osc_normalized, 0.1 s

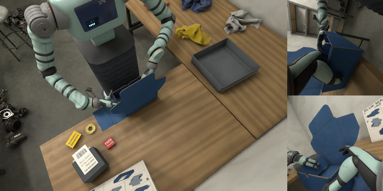R 351 -100 909, -11 97 -22, 97 16 20, 81, tips 13 -30 90, 18 108 92, -2 109 92. L 377 77 883, 52 -6 -85, -4 100 -9, 27, tips 13 -21 104, 18 -61 105, 4 -61 105. Base. Camera 791 -159 1710, -41 19 -89, 53 84 -6

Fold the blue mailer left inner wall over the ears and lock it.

[-0.001, -0.001, -0.002, 0.000, 0.000, 0.000, -0.99, 0.000, 0.000, 0.000, 0.000, 0.000, 0.000, 0.008, -0.002, 0.002, -0.002, 0.004, -0.013, 0.040, -0.045, -0.001, 0.64, 0.001, -0.009, -0.004, 0.000, 0.008, -0.002, 0.000, 0.006, -0.003, 0.000, 0.000, 0.000]
